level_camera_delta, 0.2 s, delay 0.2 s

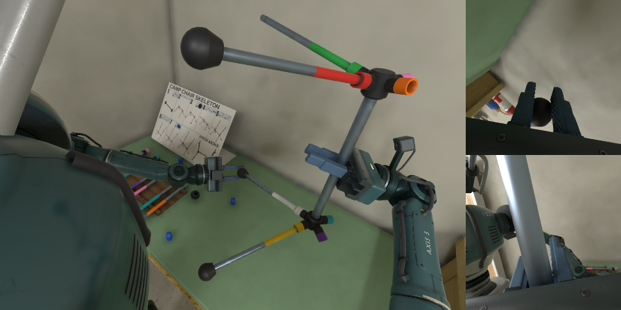R 175 246 333, -95 -24 21, 21 0 98, 18. L 67 507 555, 95 12 29, -8 -81 58, 22. Base. Camera 677, 5 61 79, 100 -8 0

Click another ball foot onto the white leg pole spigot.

R492508505500498503482 L507489492501501495506 B500500500
